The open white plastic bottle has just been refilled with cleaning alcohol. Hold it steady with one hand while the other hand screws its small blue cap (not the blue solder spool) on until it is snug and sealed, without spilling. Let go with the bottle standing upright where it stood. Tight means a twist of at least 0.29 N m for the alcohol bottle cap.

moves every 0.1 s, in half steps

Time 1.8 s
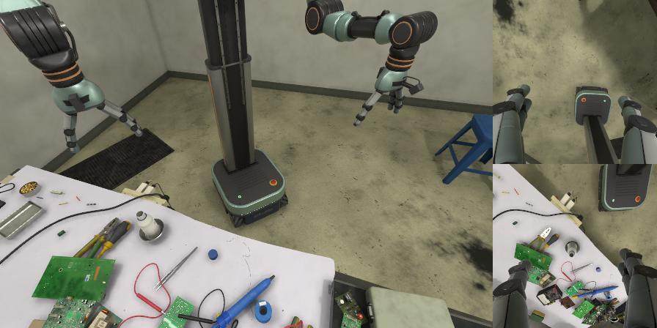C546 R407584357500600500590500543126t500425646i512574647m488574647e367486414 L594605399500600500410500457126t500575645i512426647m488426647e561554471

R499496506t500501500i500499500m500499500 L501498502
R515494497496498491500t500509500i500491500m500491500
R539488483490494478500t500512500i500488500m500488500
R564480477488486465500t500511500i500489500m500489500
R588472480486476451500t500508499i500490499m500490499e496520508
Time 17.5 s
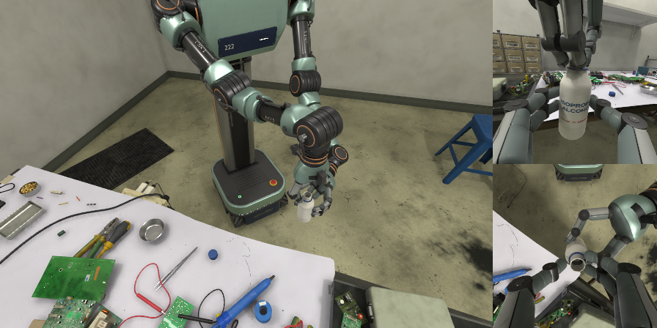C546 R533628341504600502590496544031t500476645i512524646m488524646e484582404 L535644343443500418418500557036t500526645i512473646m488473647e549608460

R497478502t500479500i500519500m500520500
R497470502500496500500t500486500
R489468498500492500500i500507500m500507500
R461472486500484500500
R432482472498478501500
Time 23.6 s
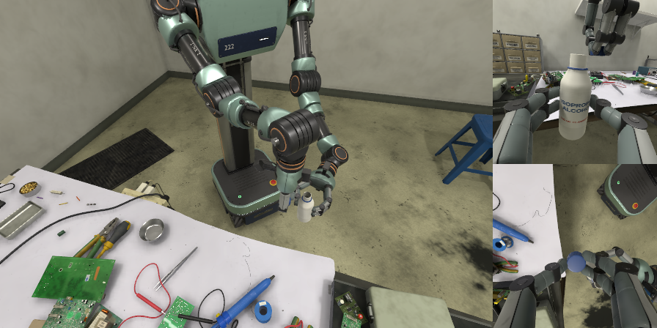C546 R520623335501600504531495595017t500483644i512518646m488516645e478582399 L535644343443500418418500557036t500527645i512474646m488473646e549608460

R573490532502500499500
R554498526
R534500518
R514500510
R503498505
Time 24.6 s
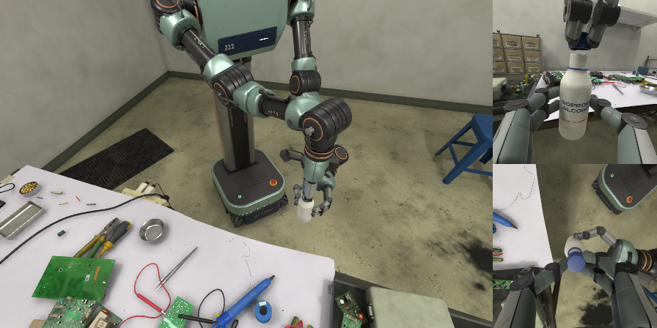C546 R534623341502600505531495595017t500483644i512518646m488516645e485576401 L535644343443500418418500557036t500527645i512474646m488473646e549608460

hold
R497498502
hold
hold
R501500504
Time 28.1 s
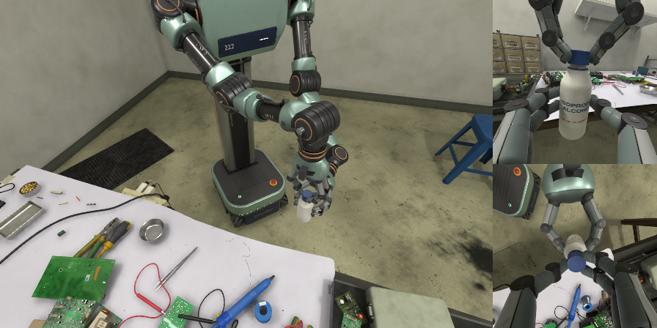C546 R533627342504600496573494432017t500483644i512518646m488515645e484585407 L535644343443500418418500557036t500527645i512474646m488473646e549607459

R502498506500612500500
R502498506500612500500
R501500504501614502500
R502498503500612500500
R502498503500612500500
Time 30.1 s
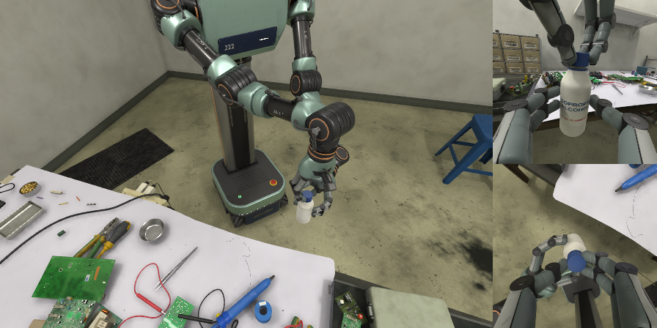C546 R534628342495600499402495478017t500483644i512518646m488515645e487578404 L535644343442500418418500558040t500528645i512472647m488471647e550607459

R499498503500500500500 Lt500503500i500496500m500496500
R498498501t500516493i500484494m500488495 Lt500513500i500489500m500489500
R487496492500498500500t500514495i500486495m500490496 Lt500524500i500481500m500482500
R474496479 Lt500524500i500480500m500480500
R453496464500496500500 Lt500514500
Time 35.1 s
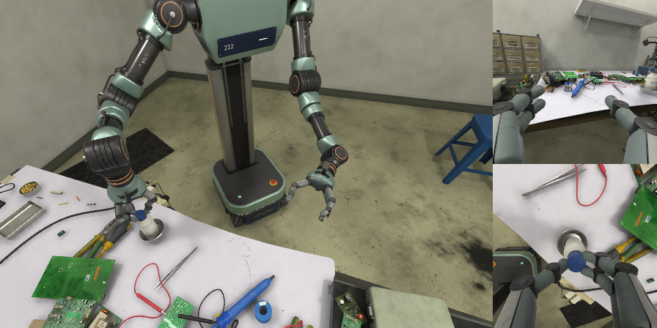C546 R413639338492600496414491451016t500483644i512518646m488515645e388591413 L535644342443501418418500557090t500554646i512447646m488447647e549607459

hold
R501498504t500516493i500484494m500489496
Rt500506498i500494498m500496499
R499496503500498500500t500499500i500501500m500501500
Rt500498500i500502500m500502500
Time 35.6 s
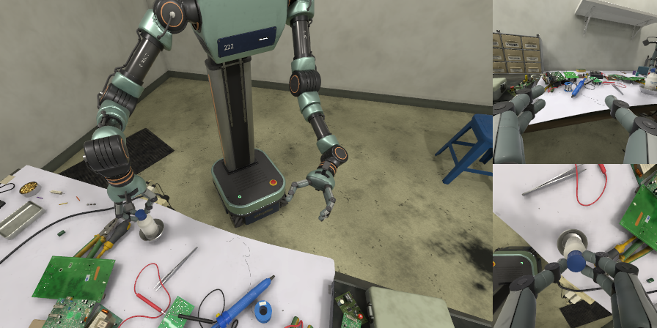C546 R412639338492600496414491450019t500482645i512519646m488516645e388591413 L535644343443500418418500557090t500554646i512447646m488447647e549607459

R501498502t500497500i500503500m500503500
R502498503500498500500t500496500i500504500m500504500
R502496503t500487501i500513500m500515501
R499486503t500480501i500520500m500523501
R499474503t500480501i500519500m500522501
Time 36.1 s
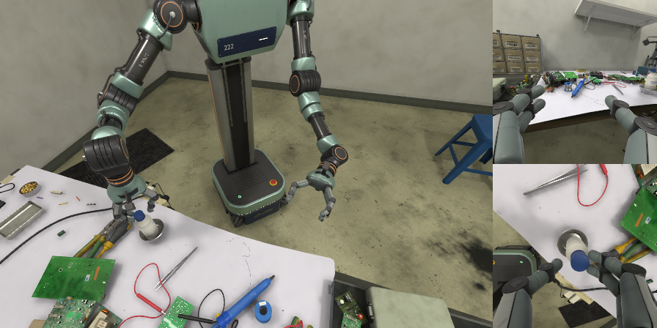C546 R413638338492600496414491449043t500469645i512531647m488529646e388591413 L535644342443500418418500557090t500554646i512447646m488447647e549607459

R499458503t500487500i500512500m500514500
R501444502
R501436502500502500500
R499438503t500499500m500501500
R499450503
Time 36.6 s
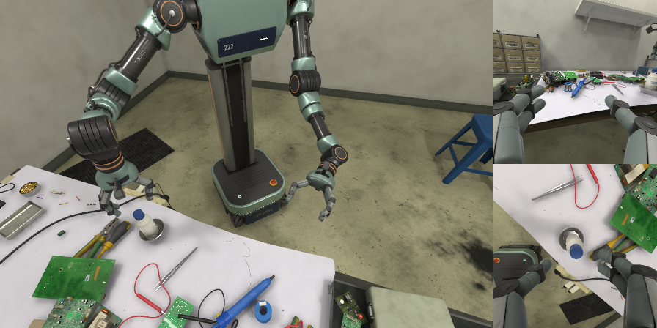C546 R413624338492600496414491450069t500457646i512542647m488542646e385585410 L535644343443500418418500557090t500554646i512447646m488447647e549607459

R501466504500502500500
hold
R501494502
hold
hold
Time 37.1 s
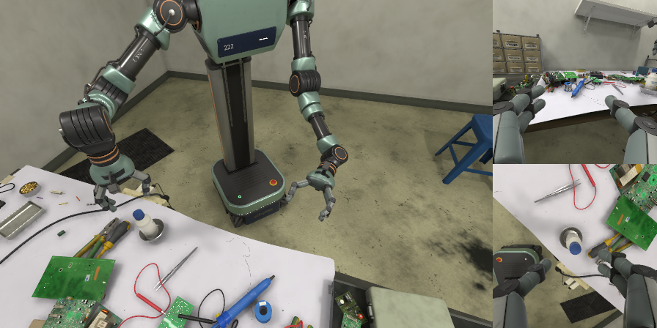C546 R413620337492600496414491450069t500456646i512543647m488543646e385583409 L535644343443500418418500557090t500554646i512447646m488447647e549607459

R501498504
hold
hold
hold
hold
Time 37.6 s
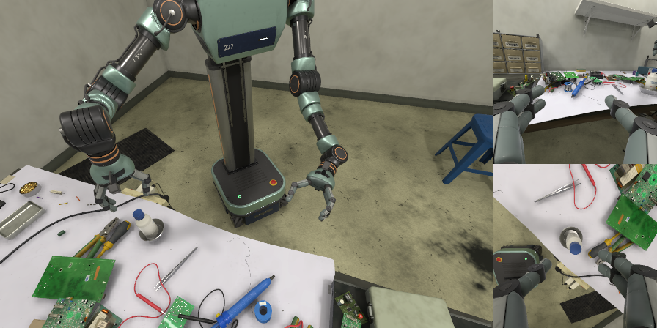C546 R413620338492600496414491450069t500456646i512543647m488543646e385583409 L535644343443500418418500557090t500554646i512447646m488447647e549607459

hold
hold
hold
hold
hold
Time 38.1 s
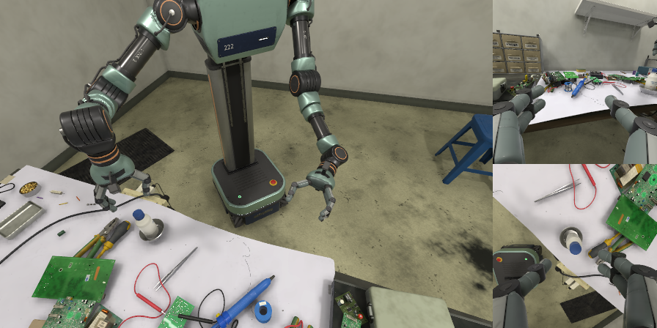C546 R413620338492600496414491450069t500456646i512543647m488543646e385583409 L535644343443500418418500557090t500554646i512447646m488447647e549607459

done
